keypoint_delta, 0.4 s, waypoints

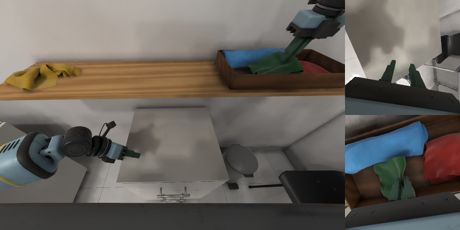R 400 171 418, -1 99 14, 100 1 1, 9. L -165 484 201, 58 80 14, 76 -48 -43, 37. Base. Head 0 49. Camera 1324, 0 75 66, 100 0 0

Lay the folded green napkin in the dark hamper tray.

R523528501504499500495499500 L500500500 B500500500 E500499
